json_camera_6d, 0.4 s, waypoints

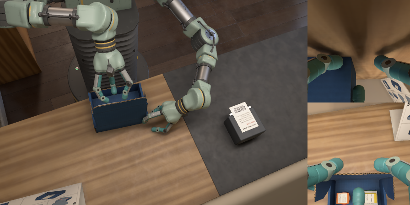R -123 -25 935, 10 87 48, -94 -7 33, 48, tips 0 -32 147, 28 16 147, -27 16 147. L -14 81 1224, -76 40 50, 50 86 7, 49, tips 0 32 147, 28 -16 146, -28 -16 147. Base. Camera 2024, 6 -39 -92
{"right": {"position": [-0.123, -0.025, 0.935], "rotation": [-0.319, 0.489, -0.812, -0.943, -0.074, 0.325], "gripper": 0.048, "thumb": [0.000, -0.032, 0.147], "index": [0.028, 0.016, 0.147], "middle": [-0.027, 0.016, 0.147]}, "left": {"position": [-0.014, 0.081, 1.224], "rotation": [0.404, -0.306, 0.862, 0.502, 0.862, 0.071], "gripper": 0.049, "thumb": [0.000, 0.032, 0.147], "index": [0.028, -0.016, 0.146], "middle": [-0.028, -0.016, 0.147]}, "base": [0.000, 0.000, 0.000]}

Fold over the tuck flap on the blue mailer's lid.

{"right": {"position": [-0.123, -0.012, 0.954], "rotation": [-0.294, 0.479, -0.827, -0.951, -0.063, 0.301], "gripper": 0.048, "thumb": [0.000, -0.032, 0.147], "index": [0.028, 0.017, 0.147], "middle": [-0.028, 0.016, 0.146]}, "left": {"position": [-0.014, 0.081, 1.223], "rotation": [0.405, -0.306, 0.862, 0.502, 0.862, 0.070], "gripper": 0.049, "thumb": [0.000, 0.033, 0.147], "index": [0.028, -0.017, 0.146], "middle": [-0.028, -0.016, 0.147]}, "base": [0.000, 0.000, 0.000]}
